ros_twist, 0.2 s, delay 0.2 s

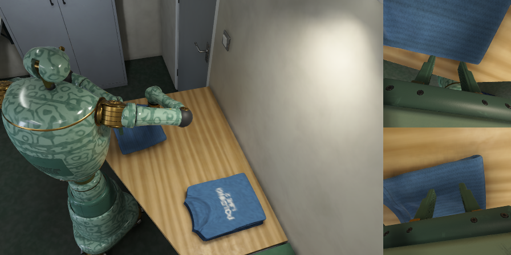R 370 -312 107, 0 1 -100, -82 -57 0, 46. L 252 -138 106, -1 0 -100, -81 -59 1, 46. Base. Camera -693 -660 1381, 63 8 -77, 18 -98 5

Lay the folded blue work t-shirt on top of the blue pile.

right_twist: {linear: {x: 0.002, y: 0.001, z: -0.001}, angular: {x: 0.00, y: 0.00, z: 0.00}}
right_gripper: {position: 0.046}
left_twist: {linear: {x: 0.002, y: 0.000, z: -0.001}, angular: {x: 0.00, y: 0.00, z: 0.00}}
left_gripper: {position: 0.046}
cmd_vel: {linear: {x: -0.092, y: -0.043}, angular: {z: 0.00}}
